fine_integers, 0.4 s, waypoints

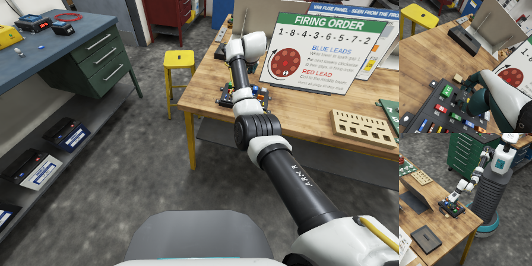R 733 -206 87, -3 2 -100, 95 -32 -3, 24, tips 15 27 124, 24 65 126, 6 66 125, -10 43 56, -22 42 51. Base. Camera 103 -3 531, 59 -1 -81, -1 -100 0
73266,-20576,8688,-25236,-18179,251,2353,1468,2743,12406,2419,6542,12568,641,6649,12503,-1003,4340,5572,-2180,4173,5109,0,0,0

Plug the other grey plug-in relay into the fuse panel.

73351,-20473,6299,-25202,-18155,211,904,1598,3928,12113,2309,5795,12373,595,6145,12310,-1035,4284,5584,-2113,4087,5190,6,2,3
